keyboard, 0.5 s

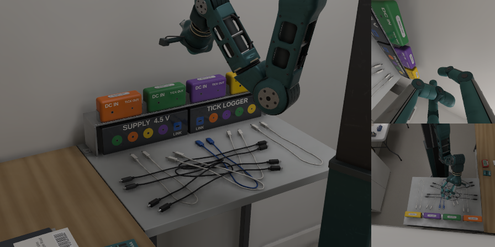R 28 398 1403, -5 37 93, 32 -88 36, 31, tips 0 30 107, 18 10 153, -18 10 153. Base. Camera 1563, 0 43 90, 100 0 0

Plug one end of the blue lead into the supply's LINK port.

> a5 f80 w38 k8 q24 l16 x1
